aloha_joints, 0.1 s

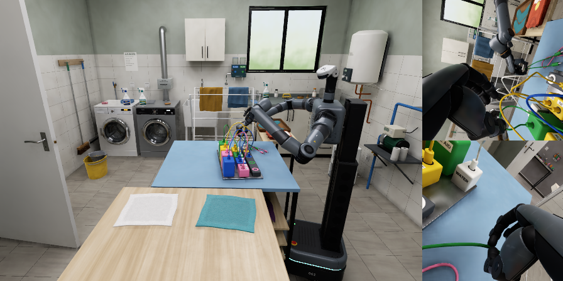R joints 60 64 -70 105 56 -47 41, 642 -151 77, 1 0 -100, 91 41 1, 0, tips 18 36 107, 24 51 109, 6 44 64, -13 41 57. L joints 23 60 7 107 -78 70 108, 534 205 320, 63 -20 -75, -1 97 -26, 36, tips 17 -20 124, 26 -73 125, 6 -73 125, -15 -73 121. Torso joints 705. Base. Camera 286 1746 736, 29 -89 -34, -95 -31 0
[0.395, 1.046, 0.123, 1.869, -1.363, 1.214, 1.885, 0.38, 0.017, -0.020, 0.124, 0.026, -0.073, 0.125, 0.006, -0.073, 0.125, -0.015, -0.073, 0.121, 1.050, 1.114, -1.227, 1.837, 0.975, -0.826, 0.715, 0.00, 0.018, 0.036, 0.107, 0.024, 0.051, 0.109, 0.006, 0.044, 0.064, -0.013, 0.041, 0.057, 0.705, 0.000, 0.000, 0.000]

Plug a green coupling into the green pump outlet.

[0.396, 1.046, 0.122, 1.868, -1.363, 1.214, 1.884, 0.38, 0.017, -0.020, 0.124, 0.026, -0.074, 0.125, 0.006, -0.074, 0.125, -0.015, -0.073, 0.121, 1.099, 1.168, -1.179, 1.916, 1.055, -0.905, 0.711, 0.00, 0.020, 0.051, 0.099, 0.023, 0.036, 0.098, 0.006, 0.045, 0.063, -0.013, 0.042, 0.057, 0.705, 0.000, 0.000, 0.000]
